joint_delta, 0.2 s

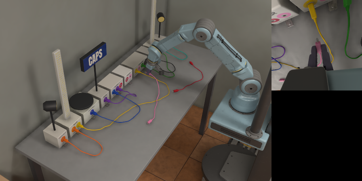R joints -22 41 -15 95 1 36 0, 641 115 74, 25 -2 -97, -9 -100 0, 11. Torso joints 465. Base. Camera -159 1543 1286, 41 -65 -64, -84 -54 1

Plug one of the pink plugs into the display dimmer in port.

R566531541451492510420489 B500500500
